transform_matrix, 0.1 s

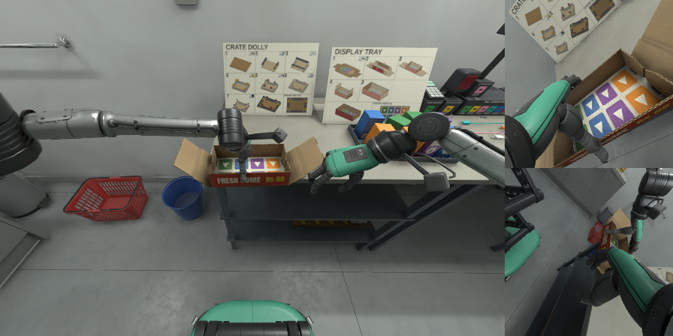R 422 -207 69, 8 0 -100, 6 100 0, 58, tips 15 14 124, 24 89 126, 6 84 125, -10 40 65, -21 39 58. L 537 24 47, -2 -1 -100, -100 3 2, 96, tips 15 30 112, 20 -126 110, 4 -124 113, -13 -123 111, -28 -117 92. Base. Head 0 38. Camera 156 0 438, 68 0 -74, 0 -100 0
right matrix: -0.995 0.058 0.084 0.422 0.058 0.998 -0.001 -0.207 -0.083 0.004 -0.997 0.069; gripper: 0.058; thumb: 0.015 0.014 0.124; index: 0.024 0.089 0.126; middle: 0.006 0.084 0.125; ring: -0.010 0.040 0.065; little: -0.021 0.039 0.058
left matrix: -0.030 -0.999 -0.017 0.537 -1.000 0.030 -0.007 0.024 0.007 0.017 -1.000 0.047; gripper: 0.096; thumb: 0.015 0.030 0.112; index: 0.020 -0.126 0.110; middle: 0.004 -0.124 0.113; ring: -0.013 -0.123 0.111; little: -0.028 -0.117 0.092
base: 0.000 0.000 0.000
head: 0.001 0.664

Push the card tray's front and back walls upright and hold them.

right matrix: -0.996 0.055 0.069 0.438 0.059 0.996 0.060 -0.258 -0.066 0.064 -0.996 0.070; gripper: 0.054; thumb: 0.015 0.012 0.125; index: 0.024 0.085 0.126; middle: 0.007 0.084 0.125; ring: -0.010 0.041 0.066; little: -0.022 0.040 0.059
left matrix: -0.031 -0.999 -0.016 0.538 -1.000 0.031 -0.005 0.024 0.005 0.016 -1.000 0.045; thumb: 0.015 0.022 0.117; index: 0.020 -0.120 0.114; middle: 0.004 -0.121 0.114; ring: -0.013 -0.122 0.112
